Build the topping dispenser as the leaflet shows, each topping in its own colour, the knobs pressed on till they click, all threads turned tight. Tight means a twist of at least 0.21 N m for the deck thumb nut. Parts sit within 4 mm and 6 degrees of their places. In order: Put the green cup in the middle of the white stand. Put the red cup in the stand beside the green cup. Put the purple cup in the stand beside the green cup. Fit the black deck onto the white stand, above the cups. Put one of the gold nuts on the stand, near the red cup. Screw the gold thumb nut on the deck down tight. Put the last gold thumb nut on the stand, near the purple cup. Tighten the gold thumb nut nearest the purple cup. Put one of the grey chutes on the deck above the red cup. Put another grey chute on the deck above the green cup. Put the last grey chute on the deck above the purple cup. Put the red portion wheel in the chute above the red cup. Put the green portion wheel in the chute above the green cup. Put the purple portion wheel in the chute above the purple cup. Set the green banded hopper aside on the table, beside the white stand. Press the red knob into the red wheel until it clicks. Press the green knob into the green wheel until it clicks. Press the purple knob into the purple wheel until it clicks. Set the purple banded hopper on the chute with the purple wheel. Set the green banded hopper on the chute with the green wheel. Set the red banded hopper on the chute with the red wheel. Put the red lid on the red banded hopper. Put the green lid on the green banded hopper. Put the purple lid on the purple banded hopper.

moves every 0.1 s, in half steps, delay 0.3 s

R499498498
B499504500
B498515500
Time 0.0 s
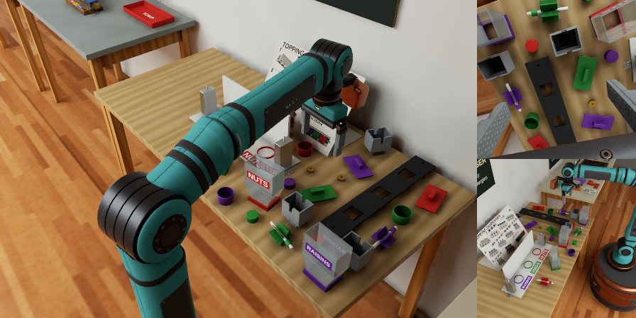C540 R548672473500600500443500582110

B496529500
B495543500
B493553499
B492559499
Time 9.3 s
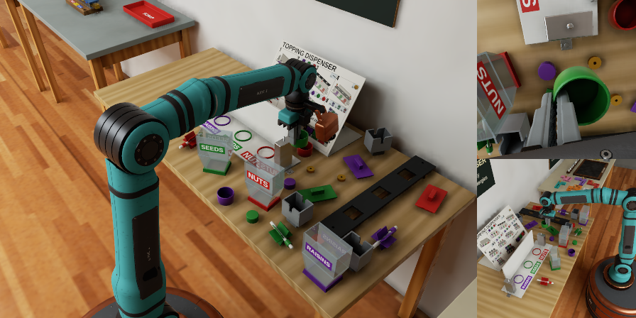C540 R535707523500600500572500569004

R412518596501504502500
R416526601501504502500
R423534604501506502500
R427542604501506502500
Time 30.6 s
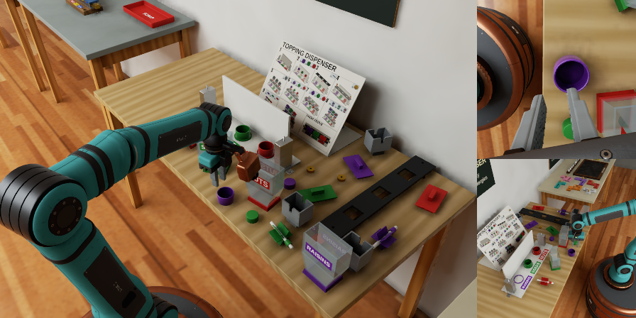C540 R478726496500600500561500579025

hold
R499500498
hold
hold
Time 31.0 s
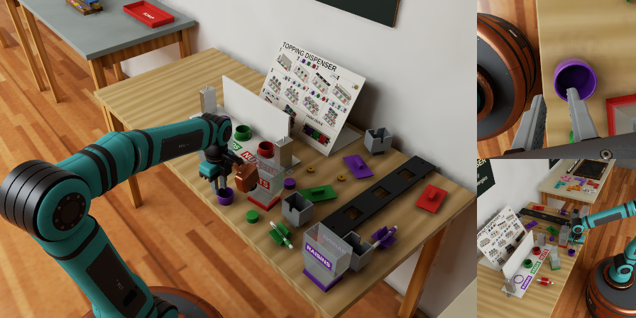C540 R478733495500600500565500576025

hold
hold
R498498501
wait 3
R499506498
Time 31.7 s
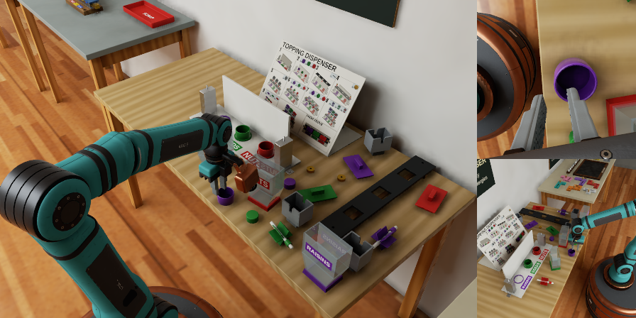C540 R478733495500600500565500576025

R499516498
R499530498501500502500
R499540498
R498544496
R496540497
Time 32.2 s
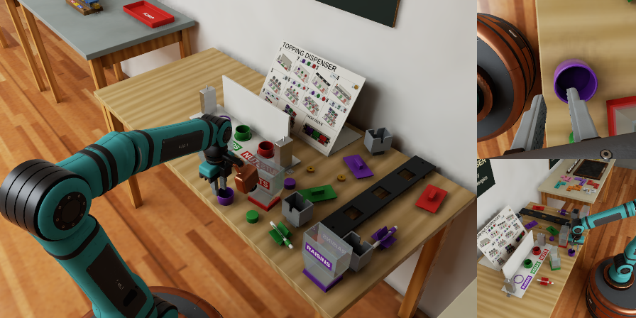C540 R478734496500600500565500576025

R497528499
R499516498
R499506498
hold
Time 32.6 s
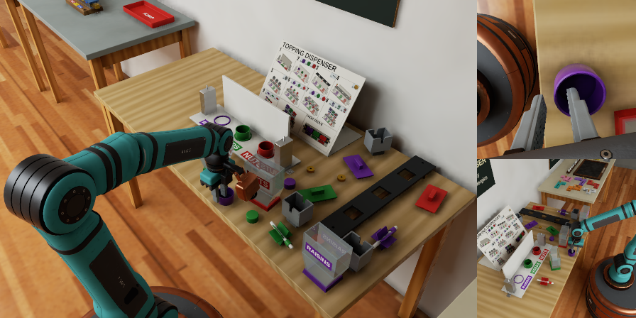C540 R478742495500600500565500576025

hold
R500498500500500500475
hold
hold
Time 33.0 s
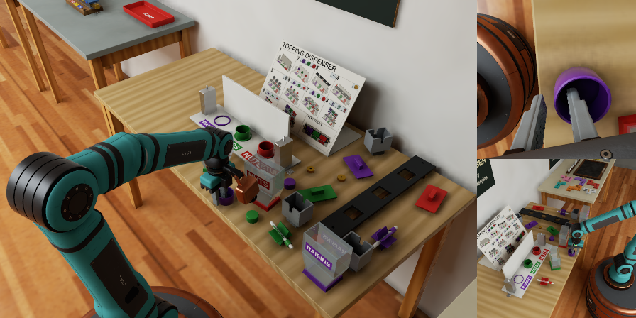C540 R478744495500600500565500576025

hold
hold
hold
R499484498
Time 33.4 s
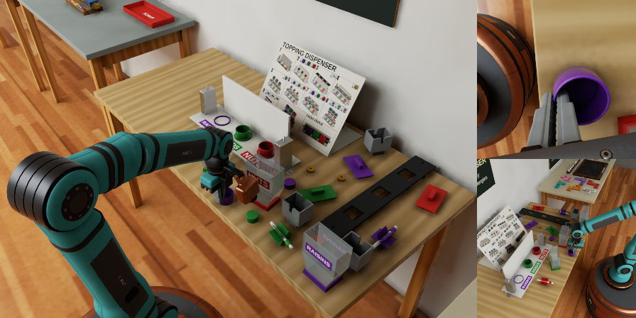C540 R478744495500600500565500576004

R499468498
R501442502
R505422509500502500500
R518410529500508500500
R532410551500512500500
R546424575500514500500
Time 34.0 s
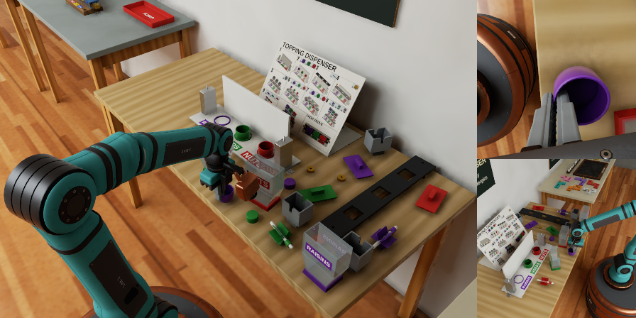C540 R478740495500600500565500576004

R553440592500514500500
R554458603500516500500
R553472610500516500500
R547482615502516499500
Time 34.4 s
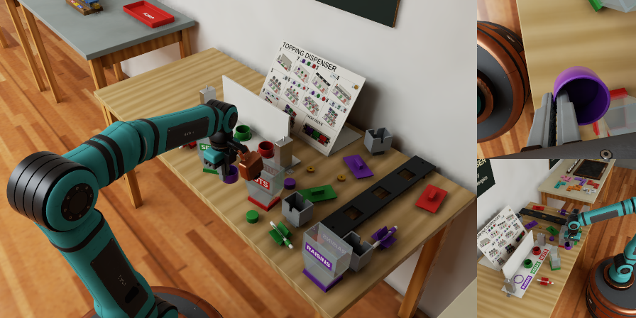C540 R483724503500600500570500572004

R540488619502516499500
R527490620502516499500
R513492623500516500500
R495496624500516500500
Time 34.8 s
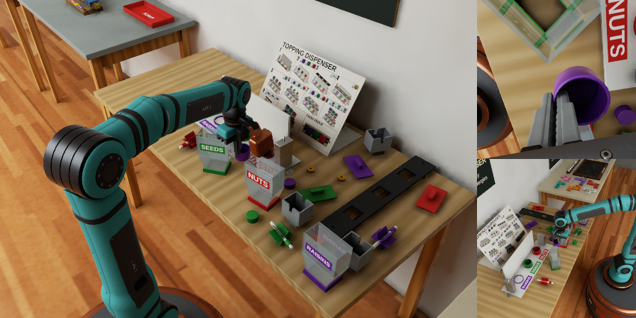C540 R492718523500600500576500565004

R481498622502518499500
R465500619503516501500
R457502617503516501500
R452504616501516502500
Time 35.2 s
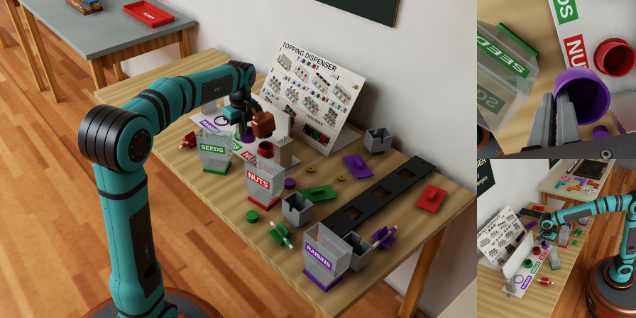C540 R496717545500600499583500556004

R449506615500516500500
R446508614502514499500
R445512612503512501500
R446516609503508501500
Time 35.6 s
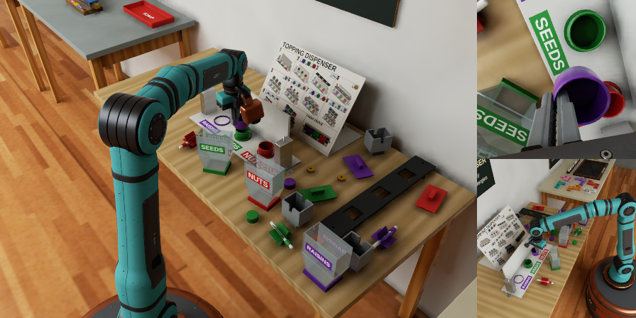C540 R489718567500600500588500547004

R448522609
R449534603
R453544592
R464554568
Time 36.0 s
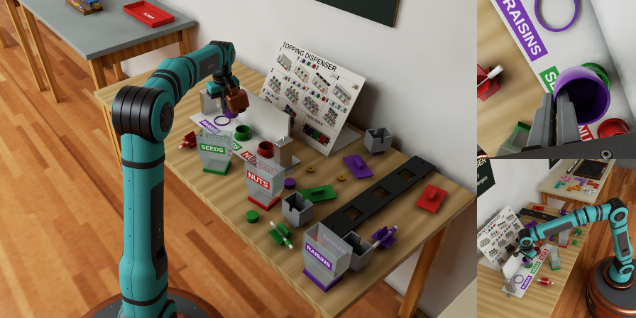C540 R479721588500600500592500540004

R476558543
R488552520
R497540506500502500500
R500520500
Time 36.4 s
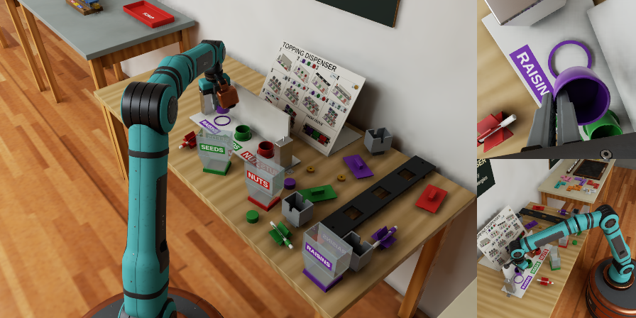C540 R471728605500600500592500540004

R501506497
hold
hold
hold
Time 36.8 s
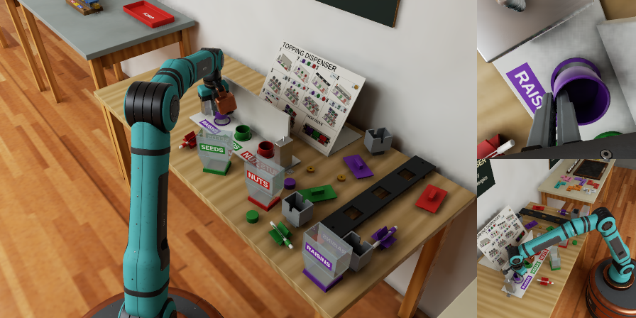C540 R469737608500600500592500539004

hold
hold
hold
R501494497
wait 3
R499498498
R498502496503500501500
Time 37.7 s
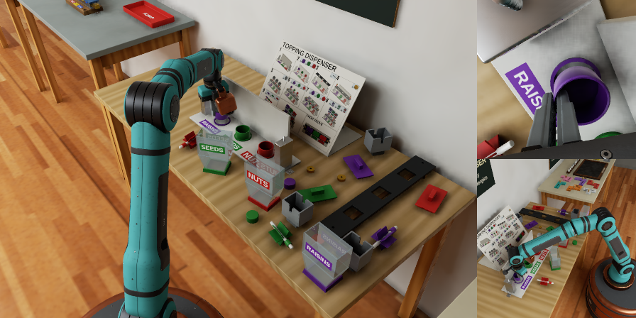C540 R470737608500600500592500539004

R500504496
R500506496503500501500
R501508497
R499508498
R499508498
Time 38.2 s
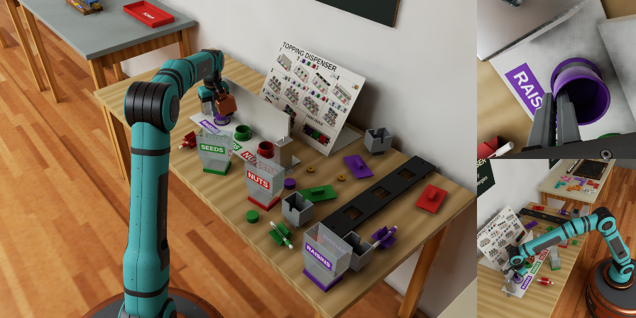C540 R470738608500600501592500539004

R499508498
R499508498
R501508497
R501506497
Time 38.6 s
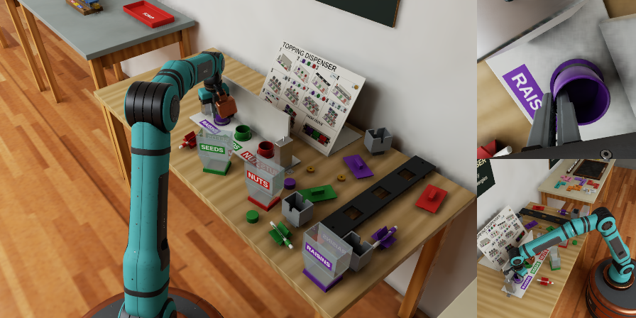C540 R470740608500600501592500539004

R501508497
R499506498
R499504498
R499496498
